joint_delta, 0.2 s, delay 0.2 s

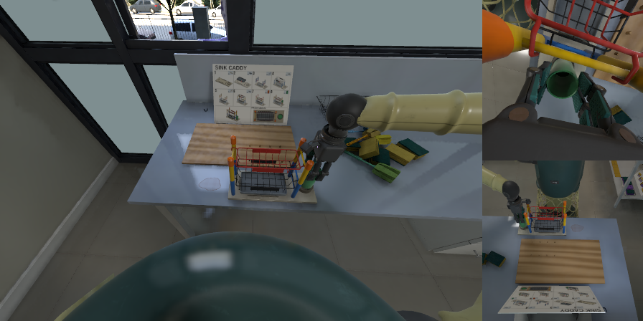R joints 127 54 59 136 -74 -75 -23, 506 -182 123, -1 0 -100, 99 12 -1, 49. Torso joints 481. Camera 127 12 576, 64 11 -76, 16 -99 0

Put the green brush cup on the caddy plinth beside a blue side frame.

R498495497503494502506490
